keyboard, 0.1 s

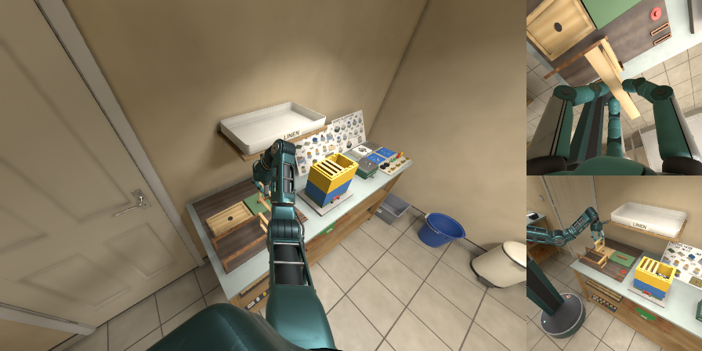R 11 555 515, 4 100 3, 91 -3 -42, 20, tips 0 -17 150, 19 11 153, -14 8 150. Base. Head 55 42. Camera 1741, 0 67 74, 100 0 0

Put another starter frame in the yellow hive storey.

> d10 r16 w7 x15
